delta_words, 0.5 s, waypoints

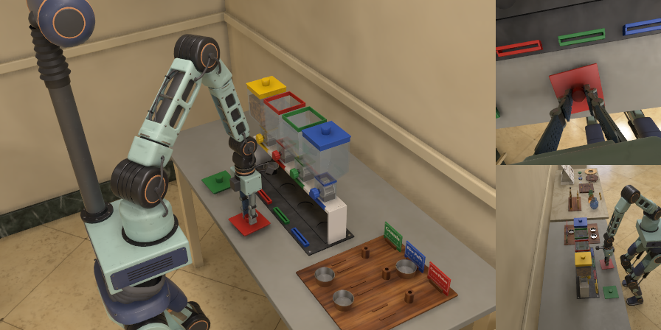R -84 1153 1384, -1 100 0, 53 0 -85, 27. Base. Camera 1945, -4 57 82, 100 8 0

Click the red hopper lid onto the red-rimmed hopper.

R right 28 up 198 away 36 tipaway 2 tipleft 2 close 26 B500500500
